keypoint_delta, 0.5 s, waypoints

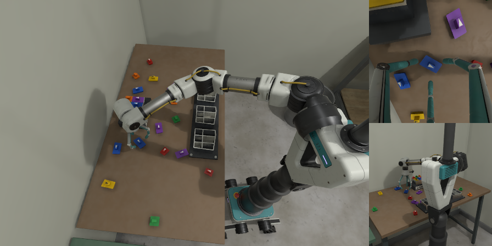R -256 1029 496, 1 100 0, 69 -1 -72, 78, tips 0 -45 199, 39 23 199, -39 23 199. Base. Camera 1946, 0 86 50, 100 0 0

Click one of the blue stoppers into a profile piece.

R501504500508500494490502510t500508500i493496500m507496500 B500500500
